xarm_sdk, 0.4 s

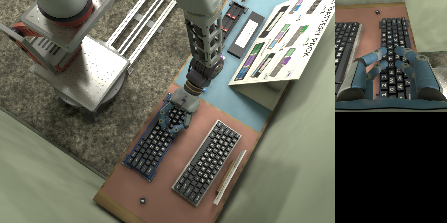R 694 -139 56, -2 -77 -64, -100 2 0, 16, tips 18 -16 146, 18 16 146, -18 16 147, -18 -16 147. Camera 771 -305 926, -13 23 -97, 84 54 2
arm.set_servo_cartesian([693.9, -139.1, 56.1, 179.9, -50.6, -91.3])
arm.set_gripper_position(109)
arm.move_thumb(18.4, -16.3, 146.5)
arm.move_index(18.4, 15.8, 146.5)
arm.move_middle(-18.4, 16.5, 146.9)
arm.move_ring(-18.4, -15.9, 146.6)

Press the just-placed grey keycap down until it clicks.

arm.set_servo_cartesian([695.3, -136.4, 61.5, 180.0, -50.6, -91.4])
arm.set_gripper_position(111)
arm.move_thumb(18.4, -16.4, 146.5)
arm.move_index(18.4, 16.0, 146.5)
arm.move_middle(-18.4, 16.6, 147.0)
arm.move_ring(-18.4, -15.4, 146.4)
